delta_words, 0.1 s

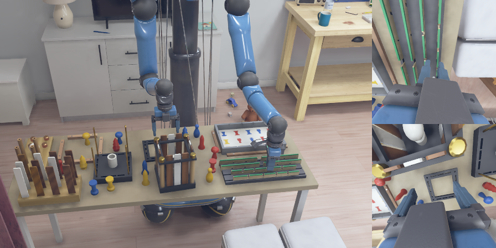R -75 1065 1389, 3 99 -10, -99 2 -14, 94. L 389 1150 1262, 0 100 0, -4 0 -100, 21. Base. Camera 1226, 1 59 81, 100 -1 0

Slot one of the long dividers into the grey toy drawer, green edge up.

R right 0 L left 7 down 7 near 9 ccw 7 B500500500
